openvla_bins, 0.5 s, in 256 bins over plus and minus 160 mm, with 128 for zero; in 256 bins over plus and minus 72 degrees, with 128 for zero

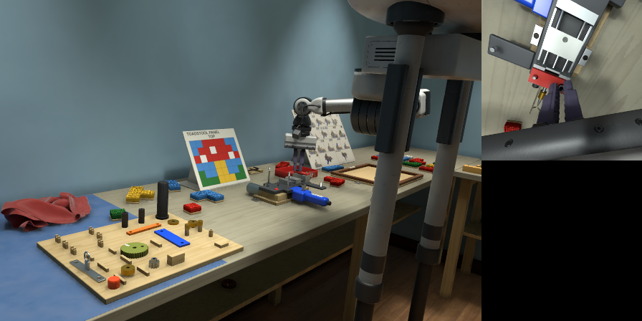R 208 26 1458, -7 98 20, -99 -9 10, 9. Base. Camera 397, 7 -98 -20

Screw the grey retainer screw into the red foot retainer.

128 128 128 121 229 149 0 128 128 128
